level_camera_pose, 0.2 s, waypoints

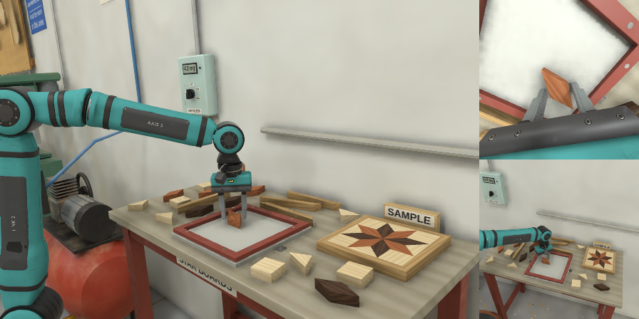R -44 402 1053, 0 100 0, -100 0 7, 48. Camera 1291, -2 22 97, 100 7 0
R489600513500600500400500507048

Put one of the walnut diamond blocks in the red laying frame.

R489599513500600500400500507048
